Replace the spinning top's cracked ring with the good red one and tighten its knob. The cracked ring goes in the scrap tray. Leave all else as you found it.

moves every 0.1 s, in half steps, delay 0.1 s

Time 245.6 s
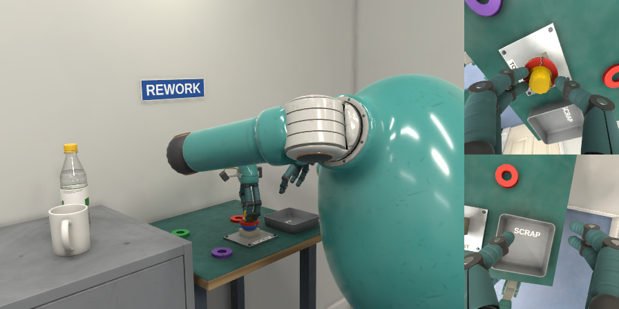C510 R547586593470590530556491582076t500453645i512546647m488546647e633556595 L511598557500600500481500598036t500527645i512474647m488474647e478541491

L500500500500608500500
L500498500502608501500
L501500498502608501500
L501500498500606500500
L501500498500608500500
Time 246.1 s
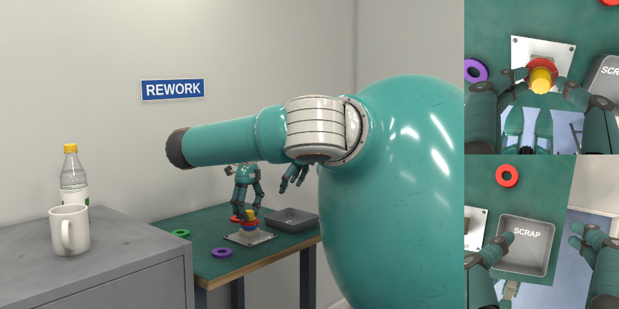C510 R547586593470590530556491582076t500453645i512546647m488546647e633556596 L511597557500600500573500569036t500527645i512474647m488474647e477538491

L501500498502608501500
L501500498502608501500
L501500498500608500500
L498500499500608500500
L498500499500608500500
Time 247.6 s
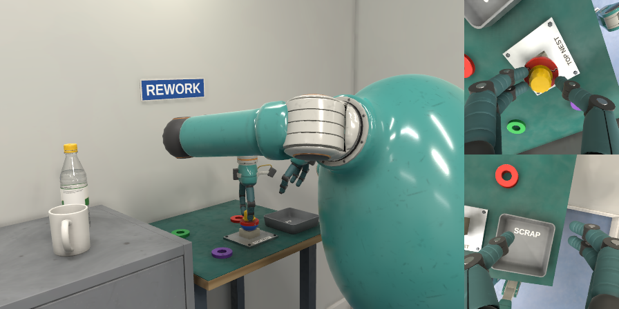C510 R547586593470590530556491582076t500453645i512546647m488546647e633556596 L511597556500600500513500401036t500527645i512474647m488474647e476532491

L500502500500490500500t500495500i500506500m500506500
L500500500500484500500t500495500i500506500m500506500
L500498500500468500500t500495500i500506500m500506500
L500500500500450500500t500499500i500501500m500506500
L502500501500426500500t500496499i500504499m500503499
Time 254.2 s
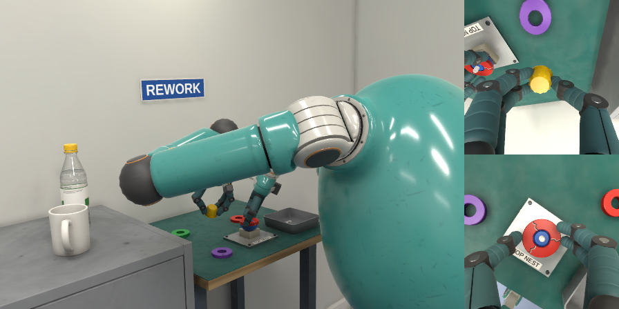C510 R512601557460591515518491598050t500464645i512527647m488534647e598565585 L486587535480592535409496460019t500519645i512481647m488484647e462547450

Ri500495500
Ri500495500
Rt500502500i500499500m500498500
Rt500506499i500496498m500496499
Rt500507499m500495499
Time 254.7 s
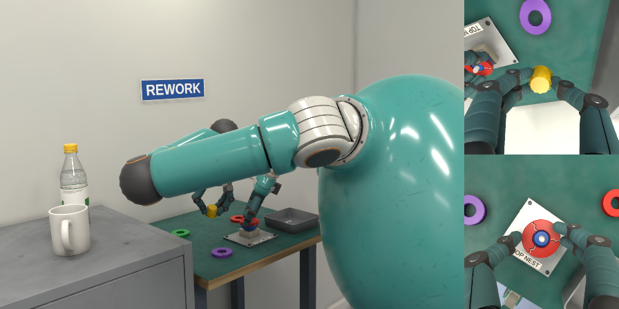C510 R512601557460591515518491598047t500464645i512523647m488534647e598565585 L486587535480592535409496460019t500519645i512481647m488484647e462547450

Rt500507499i500494498m500494499
hold
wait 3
R500488500 Li500518492
R502474501
R512456508500498500500
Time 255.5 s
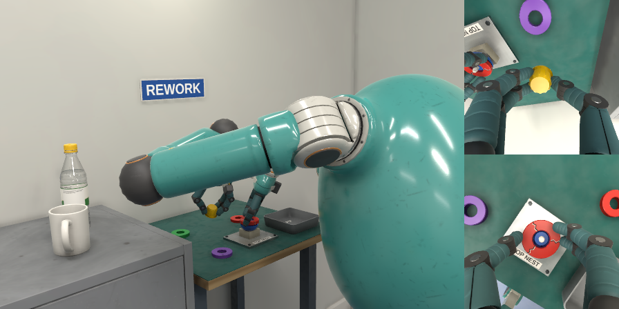C510 R512599557460591515518491598045t500465645i512523646m488533646e598565585 L486587535480592535409496460019t500519645i512481647m488484647e462547450

R526446519500496500500
R551464539502492501500e558484529
R576492555501488503500e600496533
R590506563499488502500e623494532
R591508565499488502500
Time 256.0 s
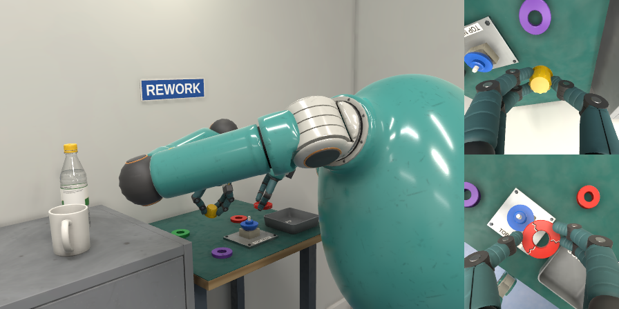C510 R526591567458590513512491599045t500465645i512523646m488533646e610561592 L486588535481592535409496460019t500519645i512481647m488484647e462547450

R588508563501486503500
R583514560502488501500
R557526540500492500500
R529536522500496500500
R509526508500498500500
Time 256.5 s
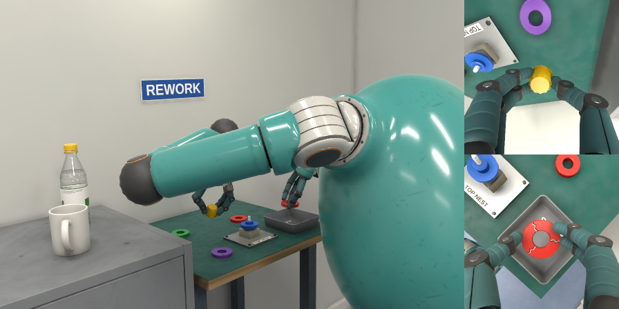C510 R546596581456589509502491600045t500465645i512523646m488533646e641555595 L486587535480591535409496460019t500519645i512481647m488484647e461547450

R503510502
hold
R500500500 L500500500
R500502500
R499516502
R501534503
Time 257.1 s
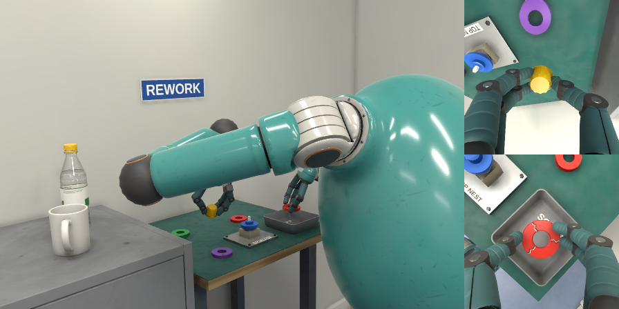C510 R546598582456589509501491600045t500465645i512523646m488533646e644556594 L486587535480591535409496460019t500519645i512481647m488484647e461547450

R501548503
R499550502
R500538500
R500524500
R500512500
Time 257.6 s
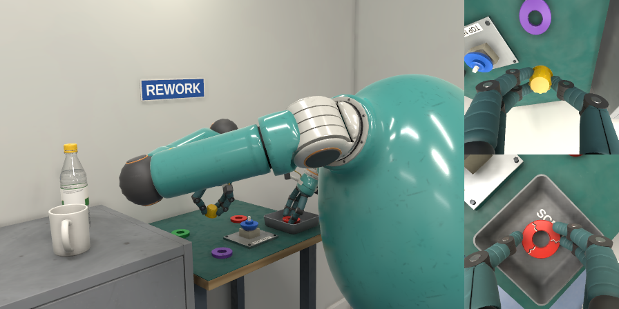C510 R546609582456589509501491600045t500465645i512523646m488533646e645561591 L485587535480592535409496460019t500519645i512481647m488484647e461547450

hold
R500500500499500502500
hold
hold
R500498500t500505499i500496499m500497499
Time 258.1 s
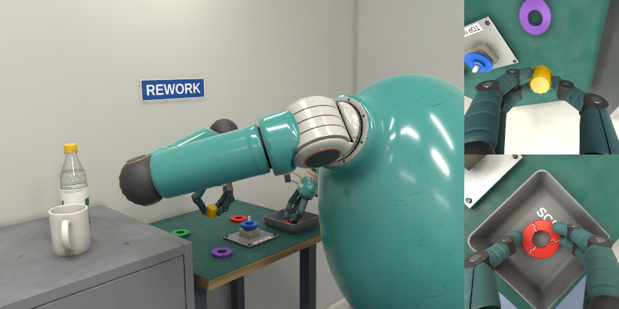C510 R546611582455589508501491600045t500465645i512523646m488533646e646562591 L485587535480592535409496460019t500519645i512481647m488484647e461547450

Rt500502500i500499500m500499500
R500496500t500499500i500501500m500501500
R500490500t500498500i500502500m500502500
R500470500t500496500i500504500m500503500
R496448502500502500500t500495500i500505500m500504500
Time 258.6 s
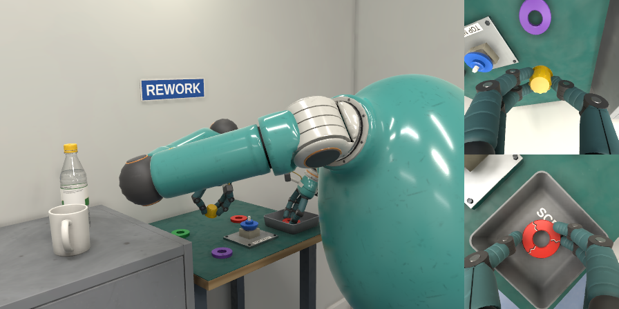C510 R546610582455589508501491600048t500464645i512524647m488534646e646561591 L485587535480592535409496460019t500519645i512481647m488484647e461547450

R477434509501508498500t500488500i500519500m500511500
R452434518499514497500t500490500i500519500
R422460530498522496500t500495500
R403490537498526496500t500499500
R396502541499530497500
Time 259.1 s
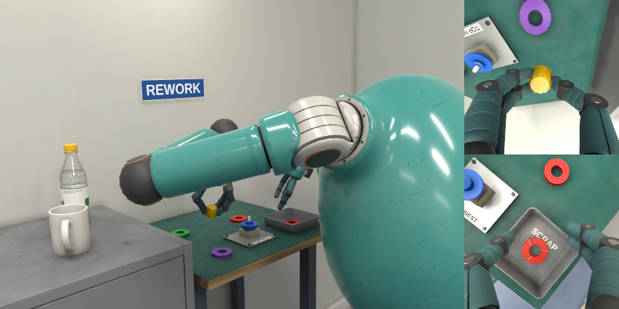C510 R536595586458590512511492599074t500453645i512543647m488545646e633557595 L486587535480591535409496460019t500519645i512481647m488484647e462547450

R395504543499532497500
R396506541501530498500i500501500
R402512538503528499500e396500472
R433528528502520501500
R467542514502510501500
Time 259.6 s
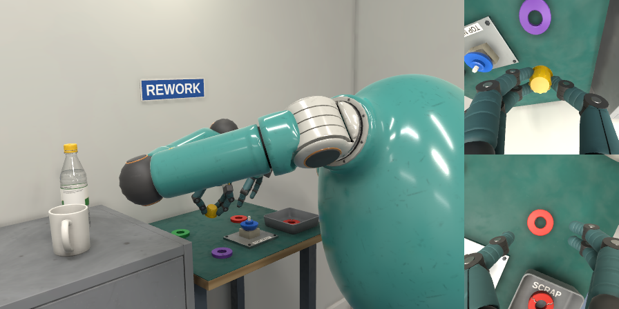C510 R509597597465591522538492592075t500453645i512545647m488546646e602557591 L485587535480592535409496460019t500519645i512481647m488484647e462547450

R491532506502504501500
hold
hold
hold
R502516501t500504500i500496500m500495500
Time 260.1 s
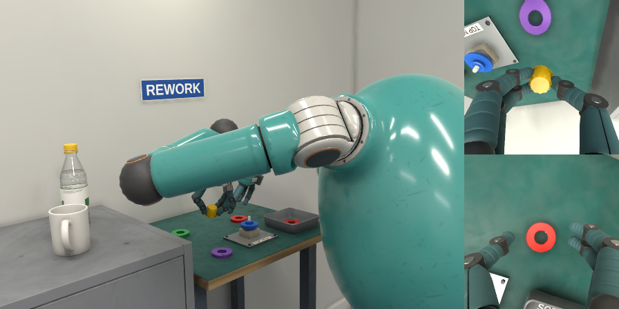C510 R505603599466591524542492590075t500453645i512546647m488546646e598559589 L486587535480591535409496460019t500519645i512481647m488484647e462547450

R503532499t500505500i500495500
R503538499t500505500i500495500m500495500
R502536501t500505500i500495500m500495500
R500528500t500505500i500495500m500495500
R500518500t500505500i500495500m500495500
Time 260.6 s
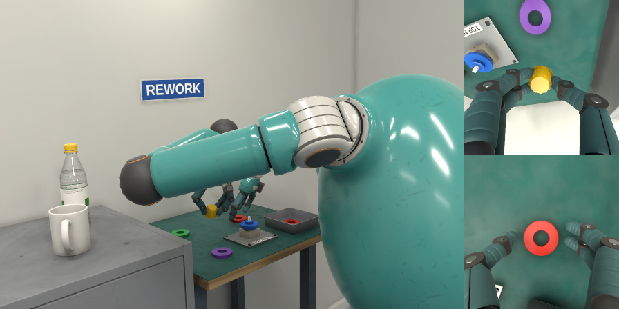C510 R505610599466591524542492590065t500459645i512540647m488540646e600562587 L485587535480592535409496460019t500519645i512481647m488484647e462547450

Rt500505500i500495500m500495500
Rt500505500i500495500m500495500
R502506501t500505500i500495500m500495500 Lt500485495i500519492m500511496
Rt500505500i500495500m500495500
Rt500505500i500495500m500501500
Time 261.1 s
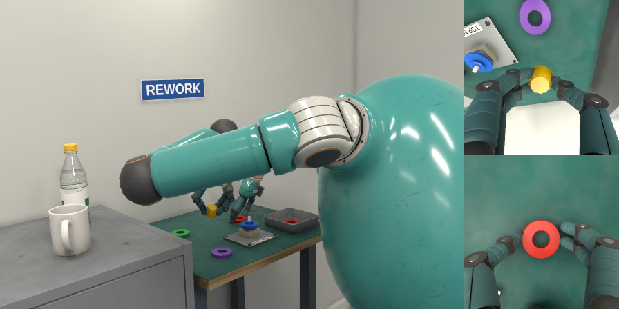C510 R505612599465591524542492590053t500464645i512533647m488534646e600563587 L485587535480591535409496460019t500519645i512481647m488484647e462547450

Rt500499500i500495500m500501500
Ri500495500
Ri500495500
Ri500495500
Ri500495500
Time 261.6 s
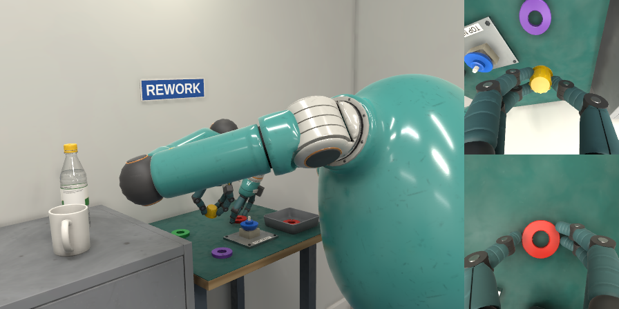C510 R505612599465591524542492590050t500463645i512526647m488534647e600563587 L486588535480592535409496460019t500519645i512482647m488484646e462547450

Ri500495500
Ri500495500
Ri500499500
Rt500504500i500497499m500497500
Rt500507499i500496498m500494499
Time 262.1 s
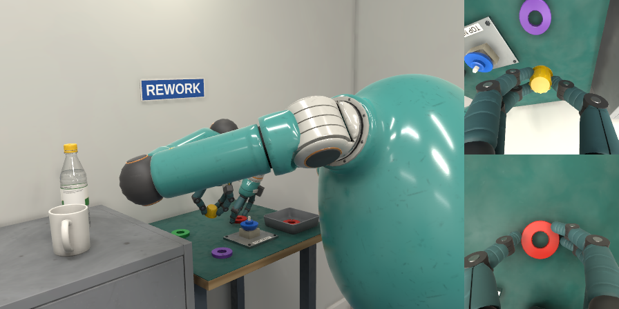C510 R505612599465591524542492590047t500463645i512521647m488534647e600563587 L486587535480592535409496460019t500519645i512482647m488484646e462547450

Rm500495499
Rt500508499i500495498m500496499
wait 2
R503490502
R503474502
R501446496500498500500
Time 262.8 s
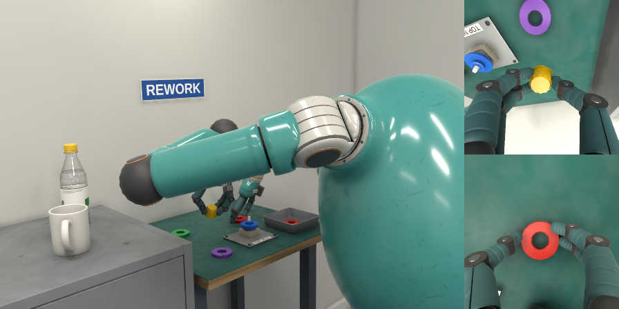C510 R505612599466591524542492590044t500465645i512520646m488532646e600563587 L485588535480592535409496460019t500519645i512482647m488484646e462547450

R504428483500496500500
R508432455501492498500e497482508
R512446428501488498500e496494502
R514462413498484499500e496500499
R516468407498484499500e494500498
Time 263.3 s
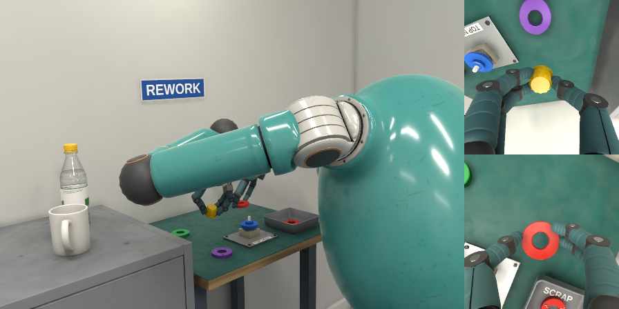C510 R507596590465591523537491593044t500465645i512521646m488532646e599558590 L485587535480592535409496460019t500519645i512482647m488484646e462547450

R517470406498484499500e487502494
R516474407500484500500
R514484411500484500500
R514498418500484500500
R509522451
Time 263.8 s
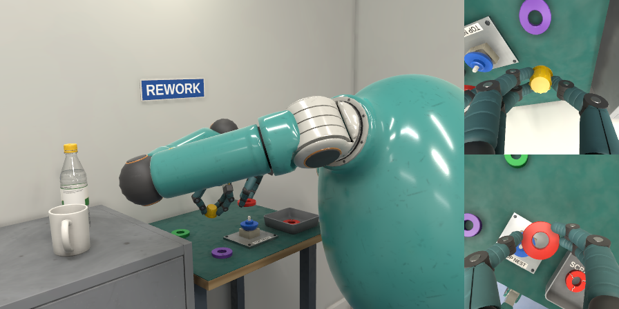C510 R511588565461591517522491597044t500465645i512521646m488532646e596559588 L485587535480591535409496460019t500519645i512482647m488484646e461547450

R502538482
R499528497
R500510500
hold
hold
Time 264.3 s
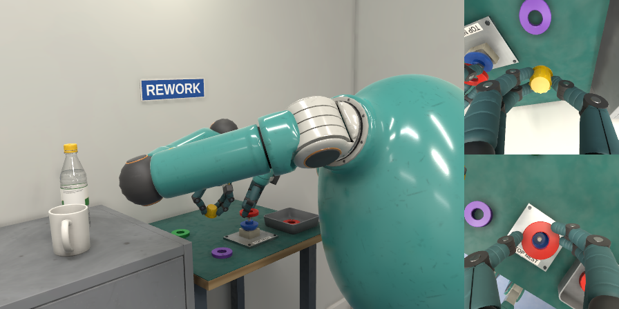C510 R512594558461591515518491598044t500465645i512521646m488532646e596562586 L485587535480591535409496460019t500519645i512482647m488484646e461547450

R499514502
R499526502
R498528499
R500520500
R500514500
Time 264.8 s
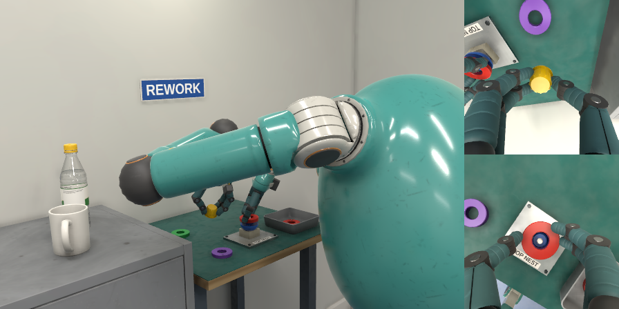C510 R512599558461591515518491598044t500465645i512521646m488532646e597564586 L485587535480592535409496460019t500519645i512482647m488484646e461547450

R500512500
R500508500
R500504500
hold
hold
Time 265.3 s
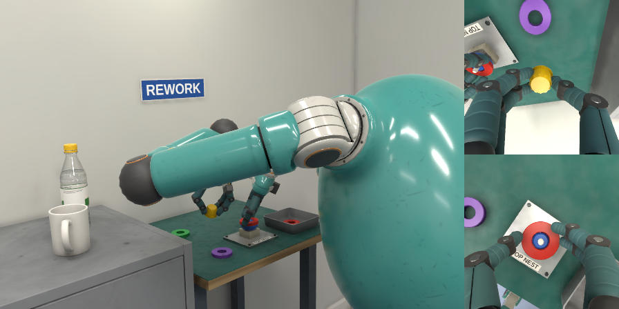C510 R512601558461591515518491598044t500465645i512521646m488532646e598565585 L485587535480591535409496460019t500519645i512482647m488484646e461547450

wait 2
R500500500t500505499i500495499m500496500
Rt500502500i500498500m500498500
R500498500t500499500i500501500m500501500
R500492500t500498500i500502500m500502500
R499472502t500497500i500504500m500503500e494492501
R504450505t500496500i500506500m500504500e494482506
R522444524498506499500t500490500i500520500m500510500e511476517
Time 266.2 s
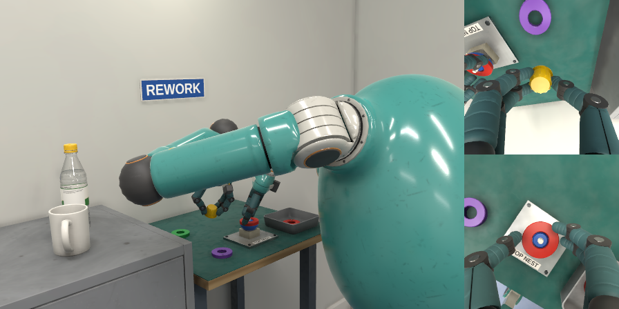C510 R512598558461591515519491598048t500463645i512523647m488534646e597564585 L485587535480591535409496460019t500519645i512482647m488484646e461547450

R545452547498516499500t500493500m500507500e533478527 L503502502
R563470564498522499500t500497500e557486531 L519500518493498496500t500484494i500519491m500510497
R572486572500524500500e573492527 L540496537483494489500
R576494577500526500500e581494523 L562494555475490483500
R575496579501526498500e583492519 L574494569470488480500
